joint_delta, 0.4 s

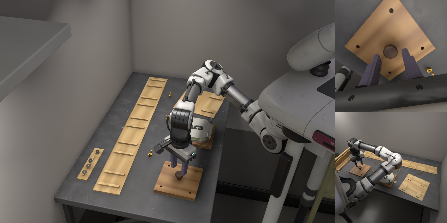R joints 3 107 -75 123 112 -93 30, 415 333 69, 1 0 -100, 100 5 1, 40. Torso joints 516. Base. Camera -222 960 987, 60 -53 -60, -66 -75 1

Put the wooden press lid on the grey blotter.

R496475460521458523508500
